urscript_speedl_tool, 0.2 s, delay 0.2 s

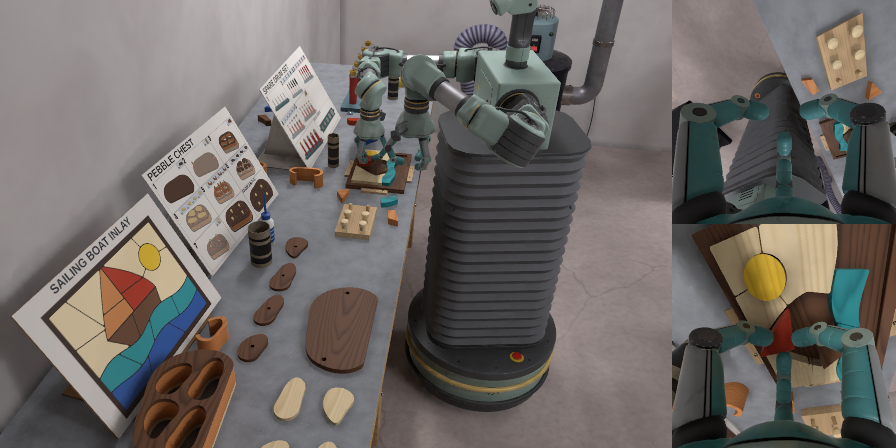R 100 943 1782, -1 100 3, 52 3 -85, 23, tips 0 -22 132, 16 9 133, -17 9 133. L 191 757 1405, 0 100 0, -99 0 12, 37, tips 0 27 133, 23 -14 133, -23 -13 132. Base. Camera 981, 0 55 83, 100 0 0

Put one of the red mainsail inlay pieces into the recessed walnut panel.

speedl(in_tool([-0.002, -0.008, 0.017, 0.00, 0.00, 0.00]), a=5) # right
rq_move(220) # right
set_thumb([0.000, 0.000, 0.000]) # right
set_index([0.000, 0.000, 0.000]) # right
set_middle([0.000, 0.000, 0.000]) # right
speedl(in_tool([0.000, 0.000, 0.000, 0.00, 0.00, 0.00]), a=5) # left
rq_move(187) # left
set_thumb([0.000, 0.000, 0.000]) # left
set_index([0.000, 0.000, 0.000]) # left
set_middle([0.000, 0.000, 0.000]) # left
set_base([0.000, 0.000, 0.00])
